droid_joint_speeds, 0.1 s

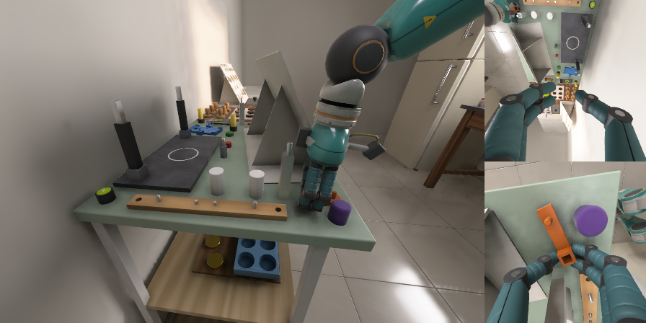R joints 101 73 -109 118 -97 49 96, 413 -231 18, 4 10 -99, -87 49 1, 14, tips 0 -16 145, 12 17 146, -12 14 146. L joints 149 -11 96 49 103 109 64, 576 -2 532, 38 -18 -91, 42 91 0, 28, tips 0 23 145, 12 -22 147, -12 -22 147. Torso joints 450. Base. Head -18 28. Camera 192 -28 241, 84 -27 -47, -31 -95 0

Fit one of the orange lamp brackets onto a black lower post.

[0.00, 0.00, 0.00, 0.00, 0.00, 0.00, 0.00, 1.00, 0.000, 0.000, 0.000, 0.000, -0.010, -0.010, 0.000, -0.009, -0.004, 0.00, 0.00, 0.00, 0.00, 0.00, 0.00, 0.00, 0.78, 0.000, 0.000, 0.000, 0.000, 0.000, 0.000, 0.000, 0.000, 0.000, 0.000, 0.000, 0.000, 0.00, 0.00, 0.00]
